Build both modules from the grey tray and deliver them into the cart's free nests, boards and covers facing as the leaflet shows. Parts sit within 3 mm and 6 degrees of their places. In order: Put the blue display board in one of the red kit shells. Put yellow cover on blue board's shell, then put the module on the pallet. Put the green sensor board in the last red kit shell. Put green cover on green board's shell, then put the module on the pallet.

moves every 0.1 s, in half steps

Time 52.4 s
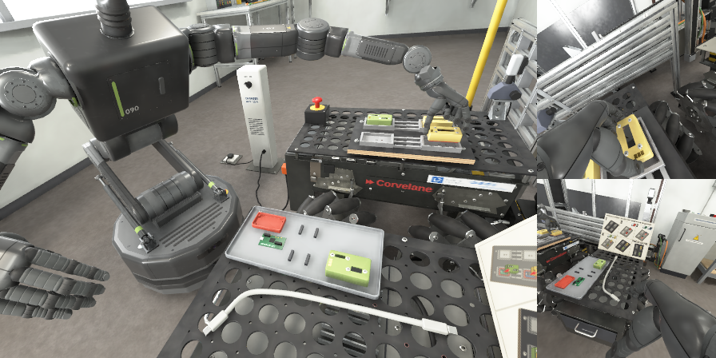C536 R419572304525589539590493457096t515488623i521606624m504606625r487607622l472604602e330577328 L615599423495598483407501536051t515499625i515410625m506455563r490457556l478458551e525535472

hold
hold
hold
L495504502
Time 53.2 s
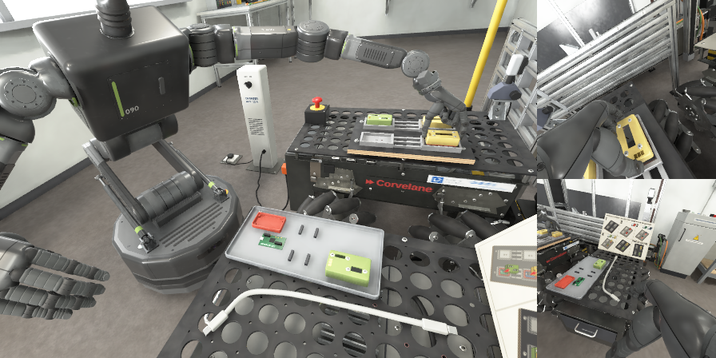C536 R419572304525589539590493457096t515488623i521606624m504606625r487607622l472604602e330577328 L614602423495598483407501537051t515499625i515410625m506455563r490457556l478458551e525536472

L497512501
L497506501
hold
hold
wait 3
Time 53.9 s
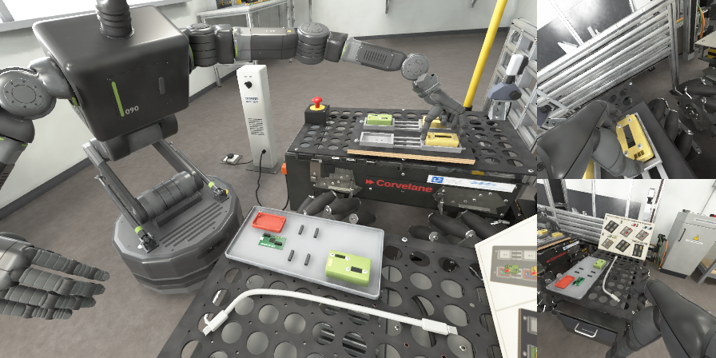C536 R419572304525589539590493457096t515488623i521606624m504606625r487607622l472604602e330577328 L614604423494598483407501537051t515499625i515410625m506455563r490457556l478458551e525537471

L499498502
L498500504498500499500
hold
L497502503
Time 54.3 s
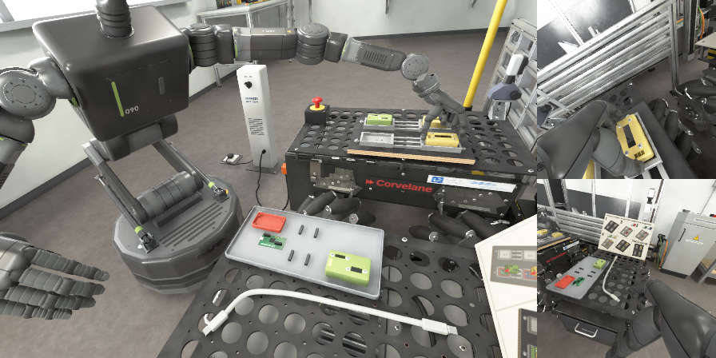C536 R418572304525589539590493457096t515488623i521606624m504606625r487607622l472604602e330577328 L615604423494598482407501537051t516499625i515410625m506455563r490457556l478458551e525538471

L497502501
hold
hold
L497500501500500500500t500482500i501518500
L498498499t500494500i500506500
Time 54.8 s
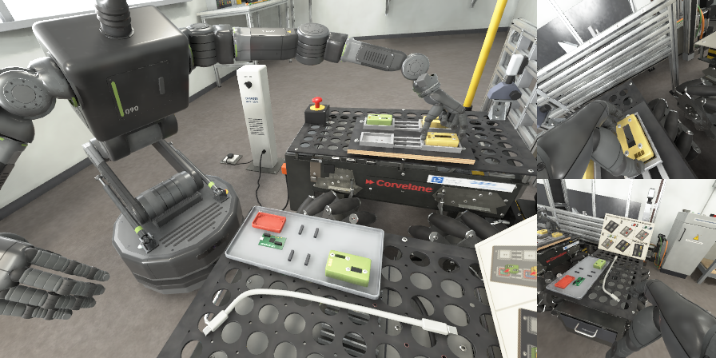C536 R418572304525589539590493457096t515488623i521606624m504606625r487607622l472604602e330577328 L615604423494598482407501537051t516499625i515410625m506455563r490457556l478458551e525538470

Lt500501500i500499500
L498494499t500501500i500499500
L497482501t500501500i500498500e501486503
L497468501t500502500i500498500e502478505
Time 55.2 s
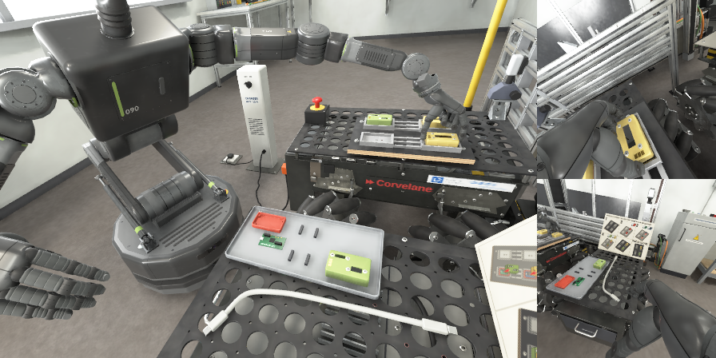C536 R419572304525589539590493457096t515488623i521606624m504606625r487607622l472604602e330577327 L615603423494598483407501537055t515501624i515408625m506455563r490457556l478458551e525537471

L497458501503500497500t500505500i500493500m500500502r500501501l500501501
L496456498510500498500t500509500i500490500m500501506r500501502
L496460498514500497500t500506500m500500506r500502506l501502505
L496464498515500496500m500500506r500501504l501501504
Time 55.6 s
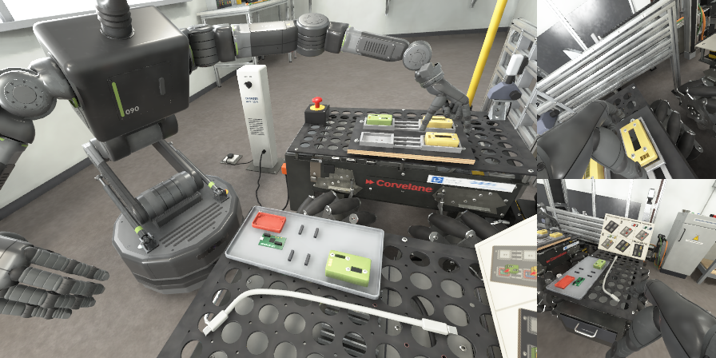C536 R419572304525589539590493457096t515488623i521606624m504606625r487607622l472604602e330577327 L615597423495599486407501537066t515509624i515399625m507456567r490458557l478459552e526531472

L496476498510500496500m500500505r500501507
Lm500501504r500501505l501501503
Lm500501503
Ll500501502
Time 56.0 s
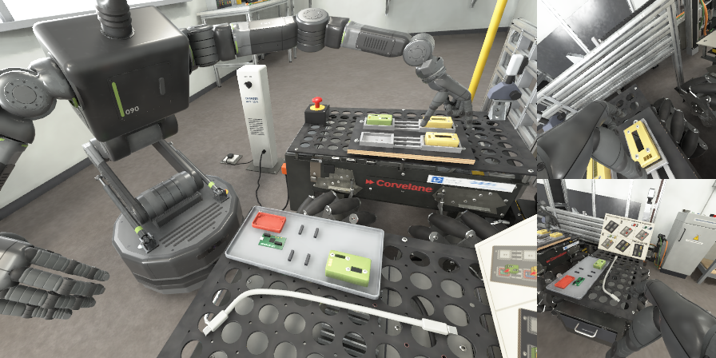C536 R419572304525589539590493457096t515488623i521606624m504606625r487607622l472604602e330577327 L615593423497600492407500536068t515509624i515397624m506457573r490460565l479461558e526529472

Lr500500501l500500502
hold
hold
hold
hold
L497498501
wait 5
Lt500502500i501498500
Lt500503499
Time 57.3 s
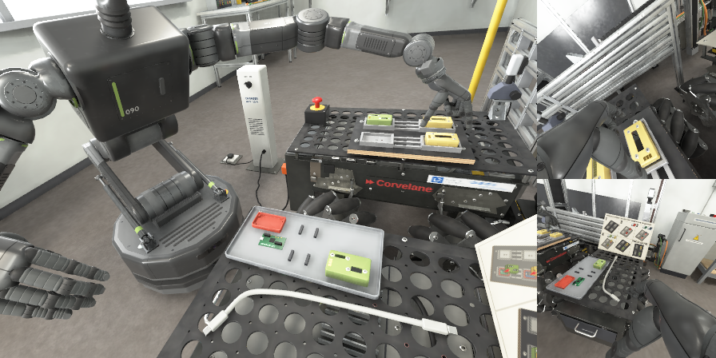C536 R419572304525589539590493457096t515488623i521606624m504606625r487607622l472604602e330577327 L615593423497600492407500537068t515509624i515397624m506457574r490460566l479461559e526529472

Li500498499
hold
hold
hold
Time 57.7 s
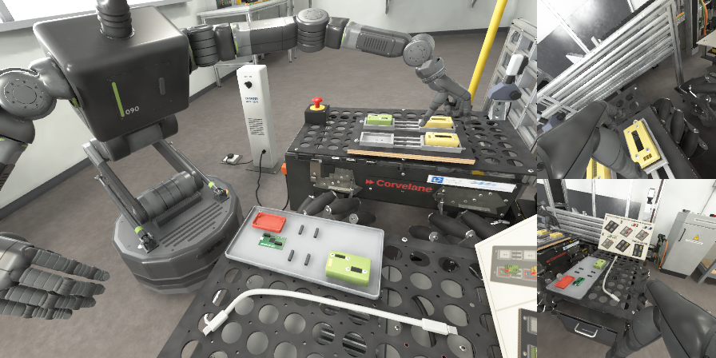C536 R419572304525589539590493457096t515488623i521606624m504606625r487607622l472604602e330577327 L615593423497600492407500537070t515512623i515398625m506457574r490460566l479461559e526529472

hold
hold
L467496481502502501500t500493501i500502500
L433496463502506501500t500487501i500508500
